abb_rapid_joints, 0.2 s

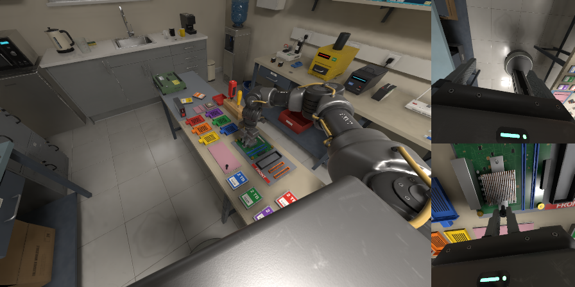R joints 79 44 -99 76 -72 -4 19, 554 -398 70, 0 0 -100, -97 -24 0, 15. L joints -30 139 34 102 -73 39 135, 477 416 438, 0 0 -100, 0 -100 0, 110. Torso joints 868. Base. Camera 121 -30 699, 59 -25 -77, -39 -92 0
T_ROB_R: MoveAbsJ [78.9,43.7,-99.5,76.4,-71.5,-3.8,19.1], vmax, fine, tool0;
T_ROB_R: g_MoveTo 14.6;
T_ROB_L: MoveAbsJ [-29.6,139.3,34.2,102.1,-73.1,38.8,135.4], vmax, fine, tool0;
T_ROB_L: g_MoveTo 110.0;
Set_torso [867.6];
Set_base [0.0,0.0,0.0];

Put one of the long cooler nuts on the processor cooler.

T_ROB_R: MoveAbsJ [77.3,43.9,-96.4,76.1,-73.0,-5.2,44.8], vmax, fine, tool0;
T_ROB_R: g_MoveTo 8.8;
T_ROB_L: MoveAbsJ [-29.7,139.3,34.2,102.2,-73.0,38.7,135.5], vmax, fine, tool0;
Set_torso [868.4];
